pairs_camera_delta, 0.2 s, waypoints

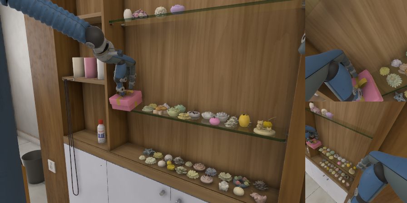R 341 -111 396, -25 92 30, 34 -21 92, 154, tips 26 -17 196, 37 167 198, 7 168 200, -22 168 194. L -127 -65 1025, 5 87 48, -44 45 -77, 27, tips 25 -35 197, 28 -108 200, 11 -69 117, -18 -65 106. Camera 509, 0 -98 -22

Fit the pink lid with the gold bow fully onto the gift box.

R: position x=+0 y=+0 z=+0 rotation rx=+0.0 ry=+0.0 rz=+0.0 thumb thumb_x=+0 thumb_y=+0 thumb_z=+0 index index_x=+0 index_y=+0 index_z=+0 ring ring_x=+0 ring_y=+0 ring_z=+0 | L: position x=+0 y=+8 z=+2 rotation rx=+0.4 ry=-0.1 rz=-0.2 grip=+4 thumb thumb_x=+3 thumb_y=+4 thumb_z=+1 index index_x=+1 index_y=+3 index_z=-1 middle middle_x=-1 middle_y=-1 middle_z=+2 ring ring_x=+0 ring_y=+0 ring_z=+0
